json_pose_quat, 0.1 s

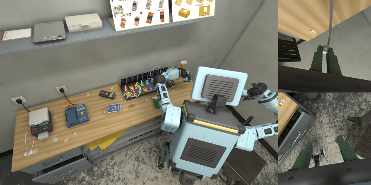R 428 -334 1107, 26 1 -96, -1 -100 -1, 56. L 665 63 965, 28 -65 -71, 92 -4 40, 10. Base. Camera -492 410 2036, 61 10 -78, 25 -97 6
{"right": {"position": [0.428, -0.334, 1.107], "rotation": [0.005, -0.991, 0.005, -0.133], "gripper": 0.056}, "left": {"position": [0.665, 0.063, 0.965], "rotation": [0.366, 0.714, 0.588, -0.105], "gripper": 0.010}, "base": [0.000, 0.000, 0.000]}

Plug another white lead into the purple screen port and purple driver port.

{"left": {"position": [0.635, 0.082, 1.009], "rotation": [0.357, 0.797, 0.483, -0.059], "gripper": 0.000}}
